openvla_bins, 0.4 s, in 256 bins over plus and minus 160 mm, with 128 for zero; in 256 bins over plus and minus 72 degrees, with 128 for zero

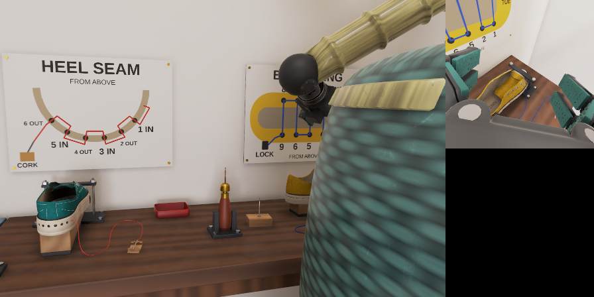R 291 -69 897, 57 37 74, 71 23 -66, 112. Camera 315, 2 -99 -14

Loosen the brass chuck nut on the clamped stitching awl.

118 130 121 124 124 136 164
